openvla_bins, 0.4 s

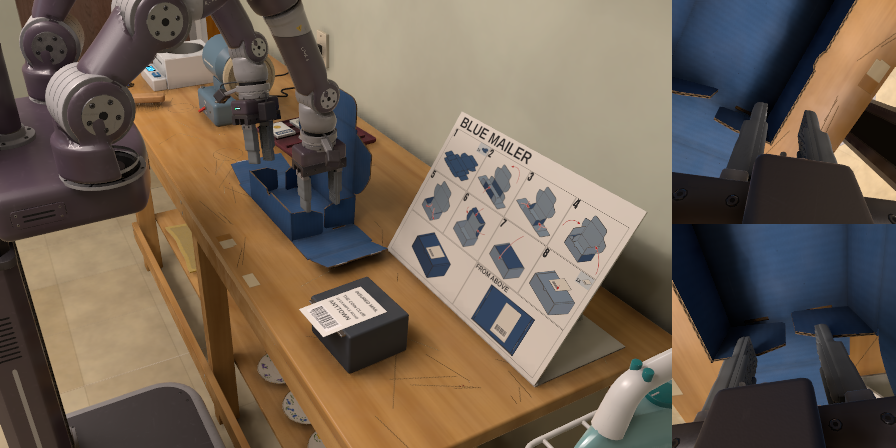R -32 -47 1328, 1 86 52, 88 -26 41, 54. L -159 -144 1413, 9 96 26, -65 25 -71, 30. Base. Camera 724, 0 -86 -52

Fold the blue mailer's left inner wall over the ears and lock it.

128 128 128 128 128 128 147 115 104 168 118 75 111 1 128 128 128
